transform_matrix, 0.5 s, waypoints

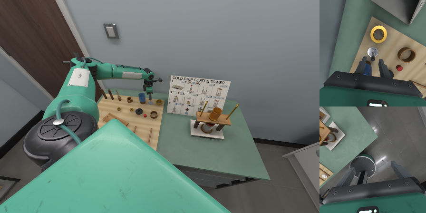R 487 -311 1148, 0 0 -100, 0 -100 0, 110. L 587 525 835, 0 0 -100, -70 -71 0, 37. Base. Head 38 49. Camera 116 49 1473, 51 41 -76, 62 -78 0
right matrix: 1.000 0.000 -0.002 0.487 0.000 -1.000 0.001 -0.311 -0.002 -0.001 -1.000 1.148; gripper: 0.110
left matrix: 0.709 -0.705 0.003 0.587 -0.705 -0.709 -0.004 0.525 0.005 0.001 -1.000 0.835; gripper: 0.037
base: 0.000 0.000 0.000
head: 0.668 0.854

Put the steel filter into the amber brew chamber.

right matrix: 1.000 0.000 -0.001 0.487 0.000 -1.000 0.001 -0.311 -0.001 -0.001 -1.000 1.148
left matrix: 0.703 -0.711 -0.005 0.587 -0.711 -0.703 -0.003 0.524 -0.001 0.006 -1.000 0.817
base: 0.000 0.000 -0.001
